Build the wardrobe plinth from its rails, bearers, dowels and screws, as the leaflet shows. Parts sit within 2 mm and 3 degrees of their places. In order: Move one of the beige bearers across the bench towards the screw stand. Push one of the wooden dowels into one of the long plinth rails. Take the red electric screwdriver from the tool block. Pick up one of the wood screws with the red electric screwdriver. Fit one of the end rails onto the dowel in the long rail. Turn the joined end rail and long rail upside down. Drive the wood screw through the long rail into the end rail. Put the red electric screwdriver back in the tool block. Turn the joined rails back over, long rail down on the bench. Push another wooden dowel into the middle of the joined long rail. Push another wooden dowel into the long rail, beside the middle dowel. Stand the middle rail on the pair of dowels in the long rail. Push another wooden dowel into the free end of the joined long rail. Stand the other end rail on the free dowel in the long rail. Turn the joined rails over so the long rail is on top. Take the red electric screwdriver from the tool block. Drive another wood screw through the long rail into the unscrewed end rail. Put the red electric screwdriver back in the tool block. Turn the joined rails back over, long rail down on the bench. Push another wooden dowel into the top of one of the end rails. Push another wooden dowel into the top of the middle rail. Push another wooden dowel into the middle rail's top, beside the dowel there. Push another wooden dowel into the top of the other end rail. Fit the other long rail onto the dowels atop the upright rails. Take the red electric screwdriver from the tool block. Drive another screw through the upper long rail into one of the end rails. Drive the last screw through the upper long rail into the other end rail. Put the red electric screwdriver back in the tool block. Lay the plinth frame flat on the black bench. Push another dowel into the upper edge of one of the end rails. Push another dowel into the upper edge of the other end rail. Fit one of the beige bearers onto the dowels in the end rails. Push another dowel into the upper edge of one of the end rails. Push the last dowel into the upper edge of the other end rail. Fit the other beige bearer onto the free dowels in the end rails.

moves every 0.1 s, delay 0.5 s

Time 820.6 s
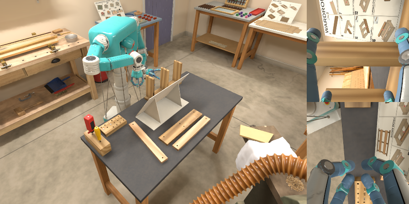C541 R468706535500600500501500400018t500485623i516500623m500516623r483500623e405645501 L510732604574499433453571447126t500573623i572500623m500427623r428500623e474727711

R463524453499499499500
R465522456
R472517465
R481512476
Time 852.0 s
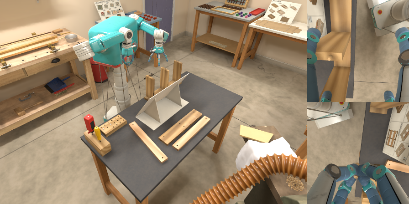C541 R456669555501600500512500401001t500493622i504500621m500508622r488500624e401624505 L510692604500600500400500495126t500573623i573500623m500427623r427500623e520667669

R514515563500497500500m496486491r524497485e558496549
R513526560501497500500m496485491r524497485e551504550
R512534555501497500500m496485491r524497485
R511537551500497499500m495486491r524497484
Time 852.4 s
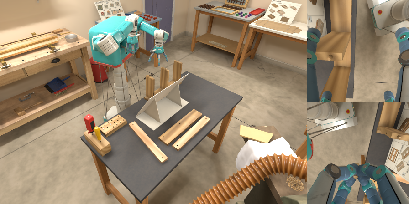C541 R463662582500600500518500402001t500493622i504500621m500507622r488500624e434619513 L510693604500600500400500495126t500573623i573500623m500427623r427500623e520667669

R510535546500497499500m495486491r524496484
R508527537501497499500m495486491r524496484
R505519525m495485491r524496484
R502509512m495486492r524496484
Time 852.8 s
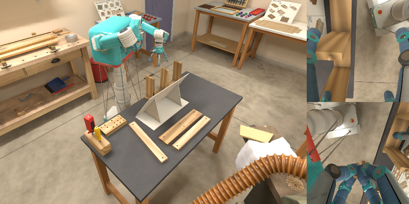C541 R469670609499600500522500402001t500493622i504500621m500507622r488500624e459616534 L510692604500600500400500495126t500573623i573500623m500427623r427500623e520667669

Rm494487492r524496484
R499499500m494486492r524496484
Rm494486492r524496484
Rm494487493r524495484
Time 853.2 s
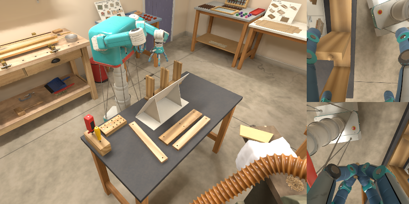C541 R474685627500600500526500404001t500493622i504500621m500507622r488500624e474624556 L510693604500600500400500495126t500573623i573500623m500427623r427500623e520667669

Rm494487493r524495484
Rm494487492r524495483
R498498500m494487492r524495483
Rm494488493r524495484
